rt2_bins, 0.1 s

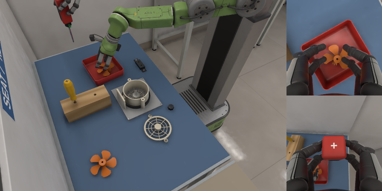R 724 -220 297, 70 6 -71, 8 -100 0, 35, tips 18 -26 146, 18 25 146, -18 25 146, -18 -26 146. L 643 -84 63, 39 -19 -90, -45 -89 0, 39, tips 18 27 146, 18 -28 146, -18 -27 147, -18 27 147. Base. Camera 819 655 747, -30 -54 -79, -88 48 1

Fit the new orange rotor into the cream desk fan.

0 128 128 128 128 128 128 214 128 128 128 128 128 128 128 128 128 128 128 128 132 144 134 128 128 132 180 128 128 128 128 128 128 128 128 128 128 128 128 128 128 128
